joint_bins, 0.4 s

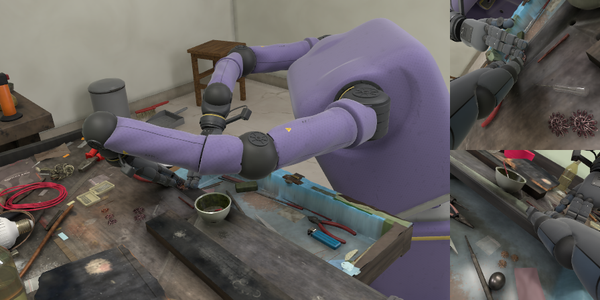R joints 122 -18 -92 68 -94 45 -143, 536 283 -14, -18 22 -96, 53 85 9, 26, tips 52 88 63, 26 130 84, 7 130 84. L joints 117 43 -70 50 106 -113 -119, 686 392 8, 22 2 -98, 63 76 16, 26, tips 51 -88 63, 26 -130 85, 7 -130 85. Torso joints 25. Camera 421 1183 525, 9 -88 -46, -100 -6 -8

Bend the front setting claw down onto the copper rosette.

128 129 128 129 127 127 130 35 128 128 128 128 128 128 128 128 128 128 129 128 127 128 127 127 79 128 128 128 128 128 128 128 128 128 128
